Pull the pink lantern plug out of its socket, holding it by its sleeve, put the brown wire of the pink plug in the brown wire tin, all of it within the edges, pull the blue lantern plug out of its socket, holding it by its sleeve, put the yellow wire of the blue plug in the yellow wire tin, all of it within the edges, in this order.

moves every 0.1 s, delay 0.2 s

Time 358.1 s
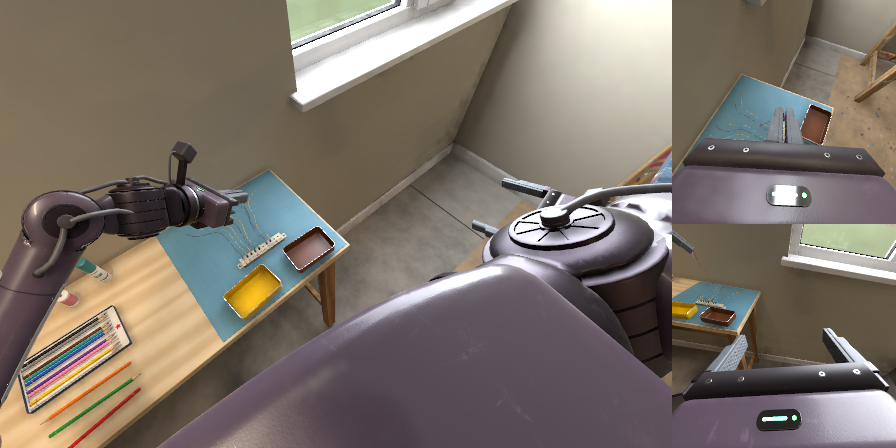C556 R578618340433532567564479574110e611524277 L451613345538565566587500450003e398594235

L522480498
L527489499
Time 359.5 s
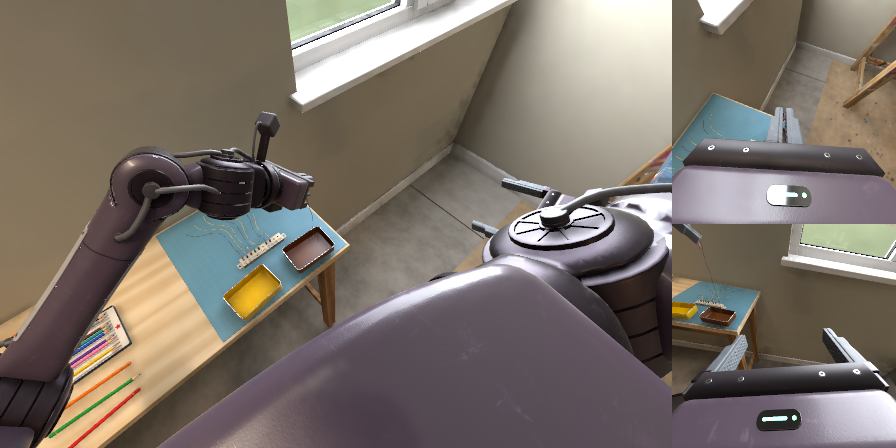C557 R577618340433532567564479574110e611524277 L485606345538566565587500450003e410592251

hold
hold
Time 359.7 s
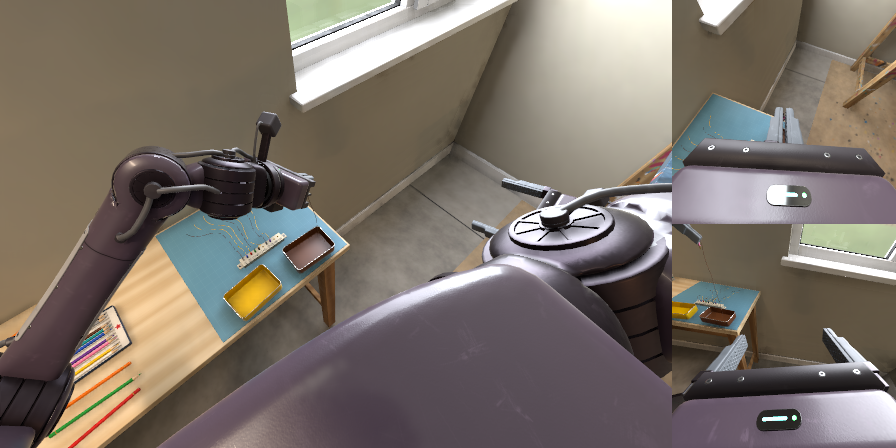C556 R578618340433532567564479574110e611524277 L485606345538566565587500450003e411593251

hold
hold
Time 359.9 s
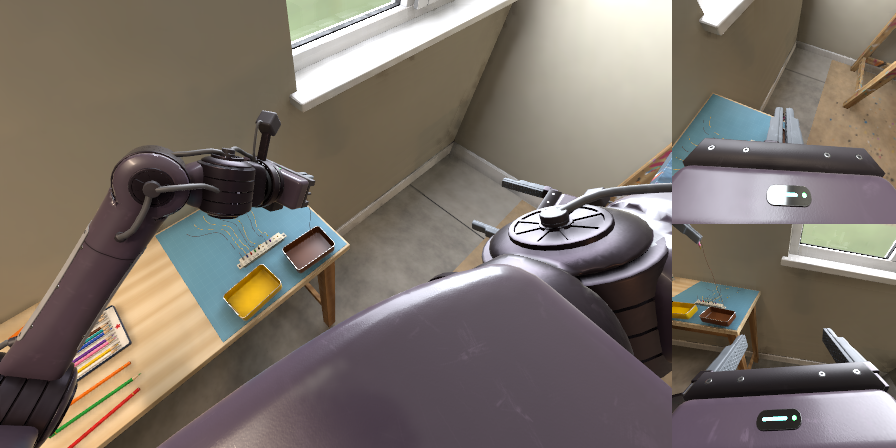C557 R578618340433532567564479574110e611524277 L485605345538566565587500450003e411593251

hold
hold
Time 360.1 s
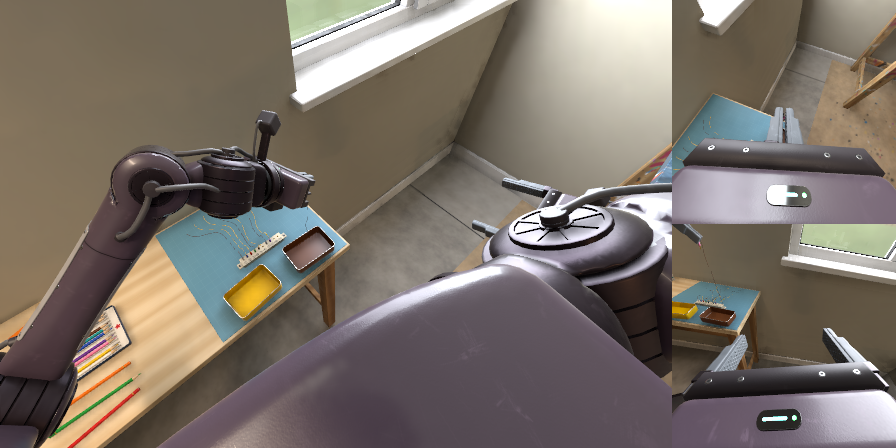C557 R578618340433532567564479574110e611524277 L485605345538566565587500450003e411593251

hold
hold
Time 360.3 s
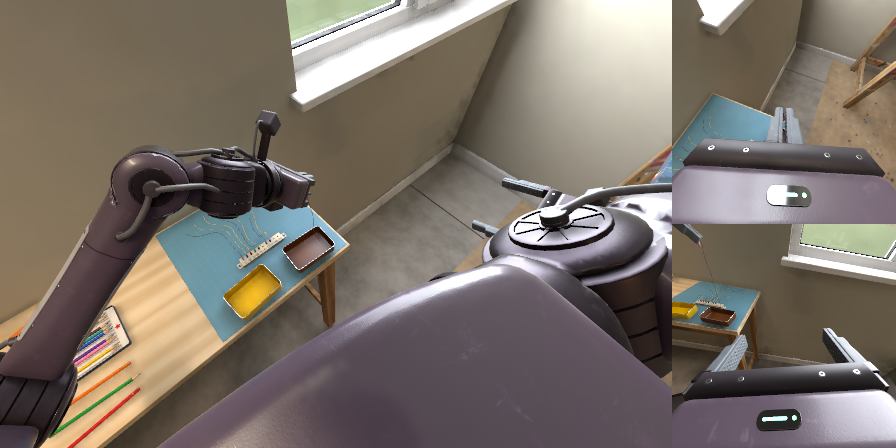C557 R578618340433532567564479574110e611524277 L485605345538566565587500450003e411593251

hold
hold
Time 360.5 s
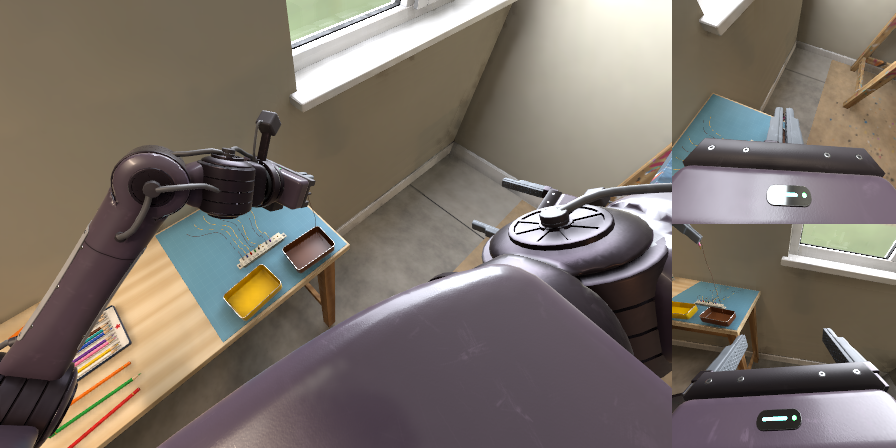C557 R578618340433532567564479574110e611524277 L485605345538566565587500450003e411593251

hold
hold
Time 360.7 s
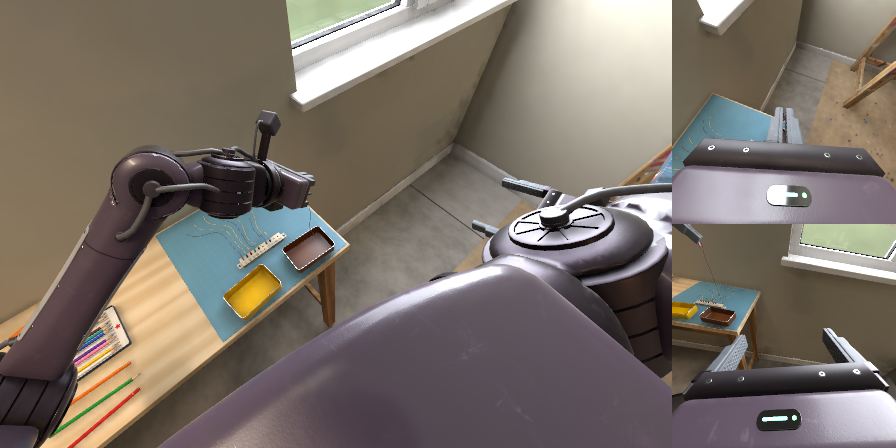C557 R578618340433532567564479574110e611524277 L485605345538566565587500450003e411593251

hold
hold
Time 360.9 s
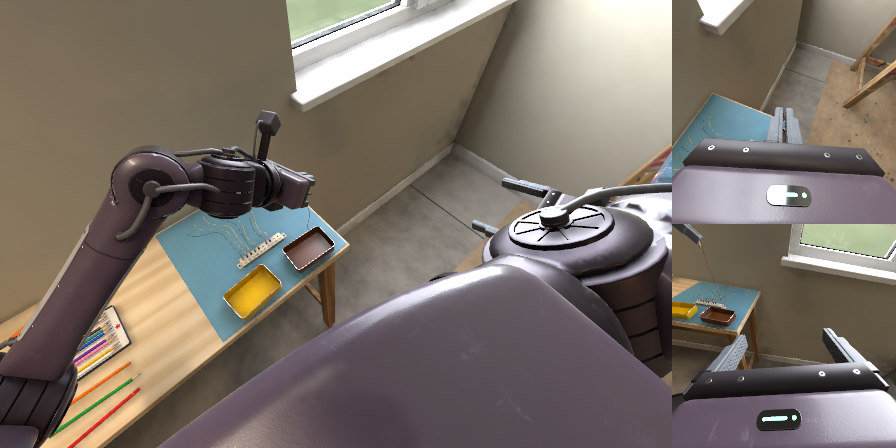C557 R578618340433532567564479574110e611524277 L485605345538566565587500450003e411593251

hold
hold
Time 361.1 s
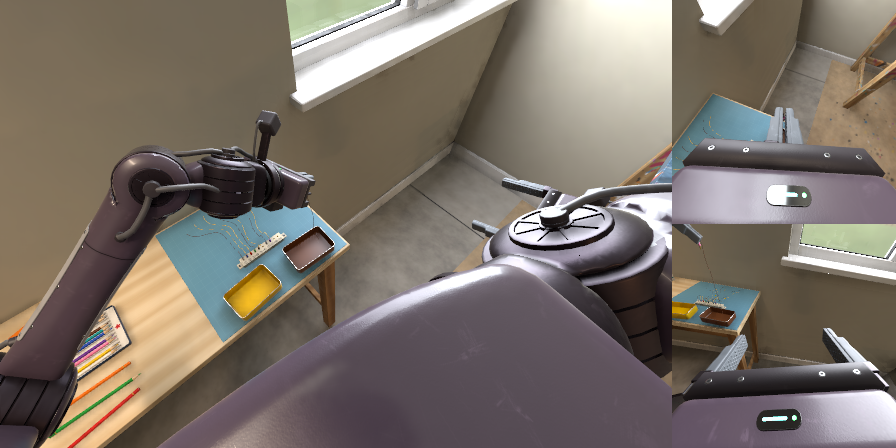C557 R578618340433532567564479574110e611524277 L485605345538566565587500450003e411593251

hold
hold
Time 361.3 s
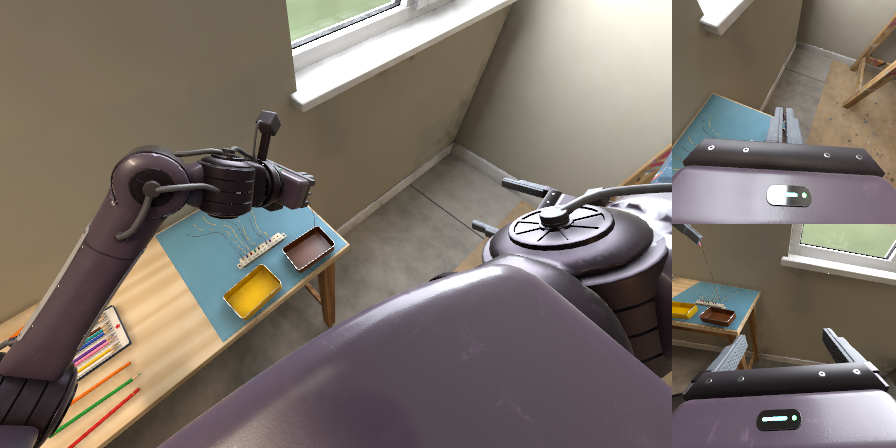C557 R578618340433532567564479574110e611524277 L485605345538566565587500450003e411593251

hold
L502507499
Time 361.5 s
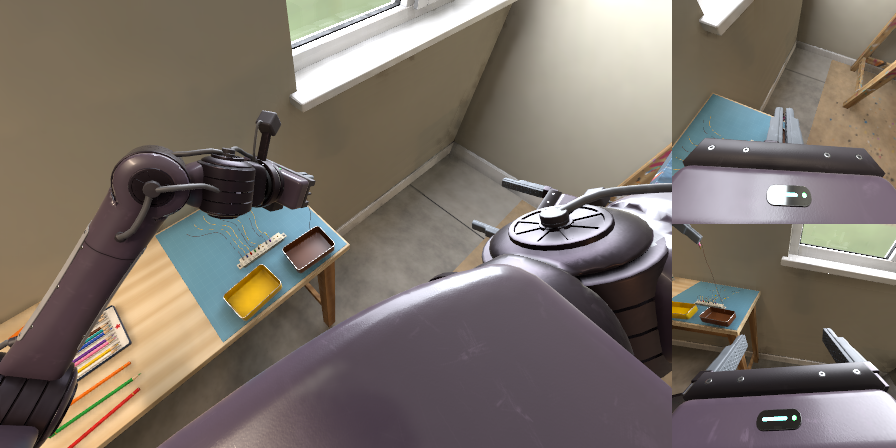C557 R578618340433532567564479574110e611524277 L485605345538566565587500450003e411593251

L505514500
L507519501
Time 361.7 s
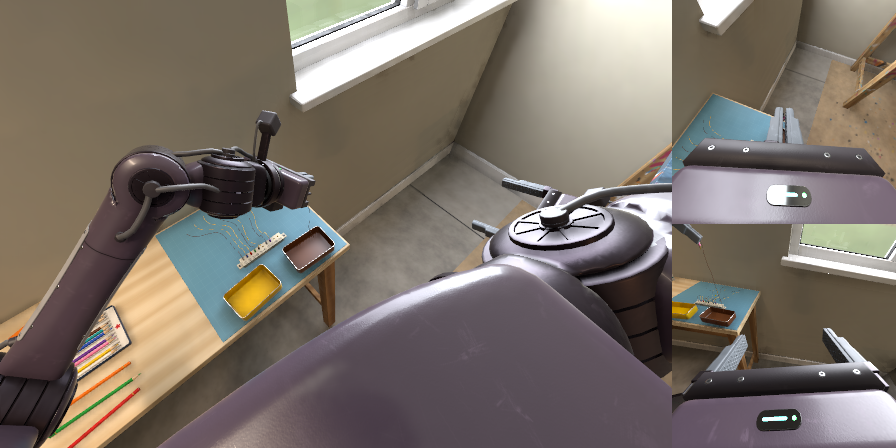C557 R578618340433532567564479574110e611524277 L485605345538565565587500450003e411593251

L506523501
L502524498
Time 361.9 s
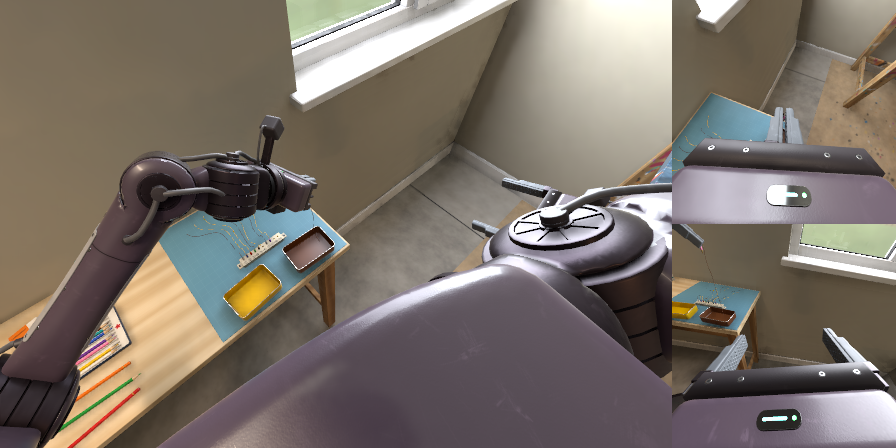C557 R578618340433532567564479574110e611524277 L487610346538566565586500450003e412595250

L496523494500500500500
L490522490499500501500
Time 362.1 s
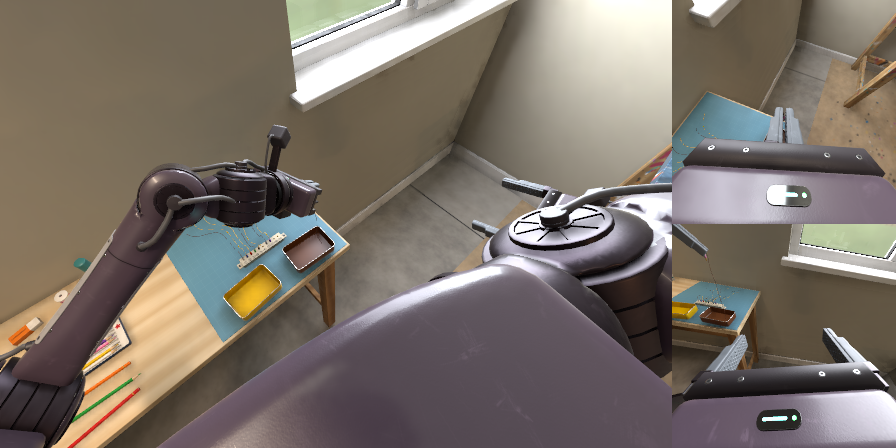C557 R578618340433532567564479574110e610524277 L488615346538566565586500450003e412597248

L486522487498500501500
L484522488498500501500
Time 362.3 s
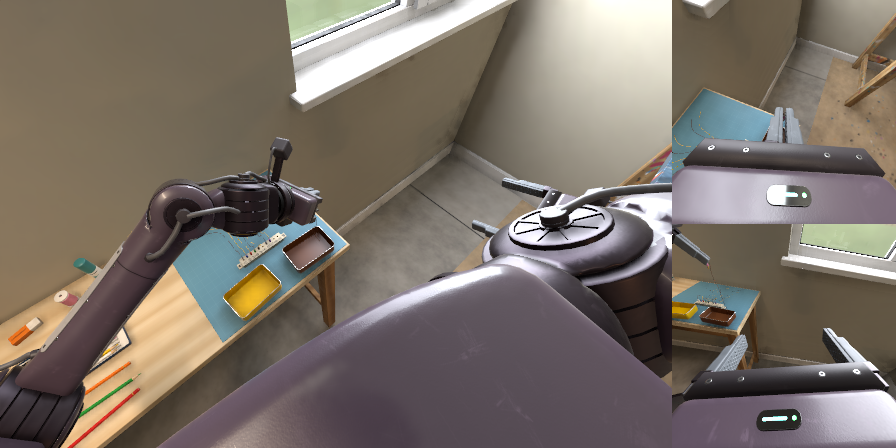C557 R577618340433532567564479574110e610524277 L487620345537566565587500450003e410598245

L485523490498500501500e495507486
L487524494498500501500
